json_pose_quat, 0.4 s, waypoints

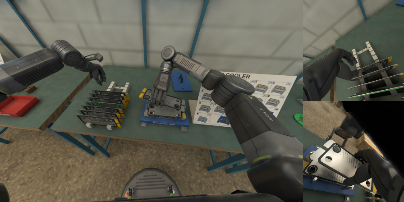R 460 -76 137, -11 12 -99, -94 30 14, 82, tips 19 -1 125, 23 99 125, 3 93 126, -15 96 123, -28 97 106. L 576 262 175, -6 -5 -100, -100 3 6, 20, tips 15 -30 125, 24 -64 125, 7 -64 125, -10 -40 66, -21 -39 59. Base. Head -3 46. Camera 92 -2 538, 67 -3 -75, -5 -100 0
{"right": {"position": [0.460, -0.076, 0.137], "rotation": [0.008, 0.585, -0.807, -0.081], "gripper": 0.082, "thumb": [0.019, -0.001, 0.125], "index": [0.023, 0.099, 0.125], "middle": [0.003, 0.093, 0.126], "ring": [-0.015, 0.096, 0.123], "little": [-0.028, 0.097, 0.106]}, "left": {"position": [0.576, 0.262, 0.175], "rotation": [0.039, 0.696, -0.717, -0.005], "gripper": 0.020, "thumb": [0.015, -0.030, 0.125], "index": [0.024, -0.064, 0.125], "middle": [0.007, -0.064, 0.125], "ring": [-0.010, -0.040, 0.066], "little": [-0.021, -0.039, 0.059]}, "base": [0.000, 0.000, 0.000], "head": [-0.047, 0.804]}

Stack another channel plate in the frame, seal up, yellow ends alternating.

{"right": {"position": [0.453, -0.097, 0.121], "rotation": [0.013, 0.654, -0.756, -0.022], "gripper": 0.068, "thumb": [0.018, 0.016, 0.127], "index": [0.023, 0.094, 0.126], "middle": [0.003, 0.089, 0.126], "ring": [-0.015, 0.090, 0.123]}, "left": {"position": [0.584, 0.274, 0.140], "rotation": [0.002, 0.648, -0.762, 0.000], "index": [0.024, -0.065, 0.125], "middle": [0.007, -0.065, 0.125], "little": [-0.022, -0.039, 0.058]}}
